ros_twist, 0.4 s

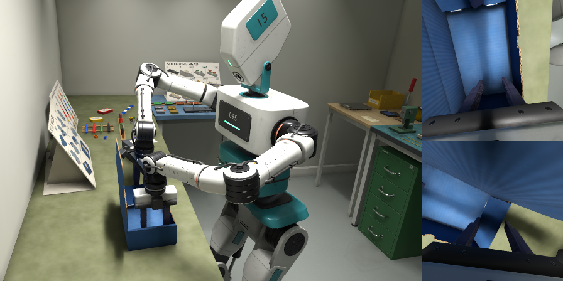R 432 -141 872, 2 -15 -99, 11 -98 16, 70. L 458 76 835, 0 -1 -100, -98 18 0, 55. Base. Camera 819 1015 1564, -47 -80 -36, -87 48 6

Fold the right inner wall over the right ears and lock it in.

right_twist: {linear: {x: 0.004, y: 0.010, z: 0.019}, angular: {x: -0.27, y: -0.07, z: 0.42}}
right_gripper: {position: 0.069}
left_twist: {linear: {x: 0.000, y: 0.000, z: 0.000}, angular: {x: 0.00, y: 0.00, z: 0.00}}
left_gripper: {position: 0.055}
cmd_vel: {linear: {x: 0.000, y: 0.000}, angular: {z: 0.000}}
